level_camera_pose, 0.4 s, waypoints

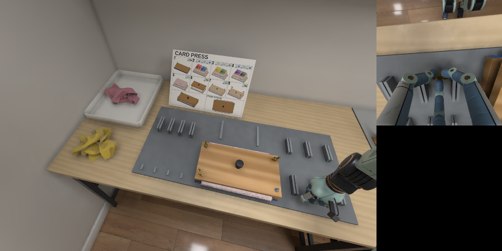R 459 693 189, 0 100 0, -68 0 74, 12, tips 0 -12 147, 12 6 146, -15 9 146. Base. Camera 738, 0 79 61, 100 0 0
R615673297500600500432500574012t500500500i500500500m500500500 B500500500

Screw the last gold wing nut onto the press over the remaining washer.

R603664300499600500400499509000t500506497i493496496m508495496
